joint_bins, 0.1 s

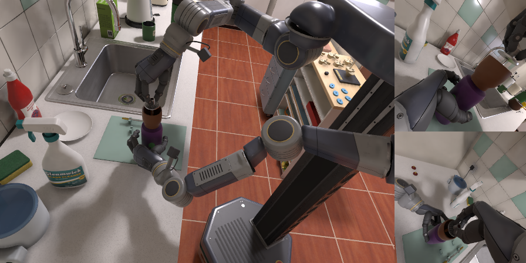R joints 76 89 -78 110 77 -68 25, 480 -294 253, 1 0 -100, 98 18 1, 5, tips 16 37 124, 24 57 125, 6 56 125, -10 43 56, -22 41 51. L joints -51 66 113 35 -3 -67 -40, 486 -289 93, -49 -84 -24, -86 51 0, 77, tips 15 -1 124, 24 -92 125, 7 -93 125, -10 -40 66, -22 -39 60. Torso joints 700. Base. Camera 661 214 720, -39 -56 -73, -89 43 14

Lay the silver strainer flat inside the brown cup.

128 128 128 128 128 128 128 0 128 128 128 128 128 128 128 128 128 128 128 128 128 128 128 128 128 128 128 128 128 128 173 128 126 128 128 130 128 128 129 128 128 128 128 128 128 128 128 128 128 128
